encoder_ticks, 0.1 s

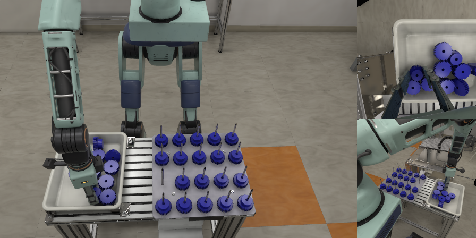R joints 38 71 24 80 -41 39 81, 548 -214 41, -1 -2 -100, -97 -25 2, 43. Torso joints 346. Base. Camera 958 -6 871, -64 6 -76, 5 100 4
2478,2858,2325,2956,1579,2487,2964,43,346,0,0,2048

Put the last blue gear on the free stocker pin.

2478,2855,2325,2959,1579,2486,2964,24,346,0,0,2048
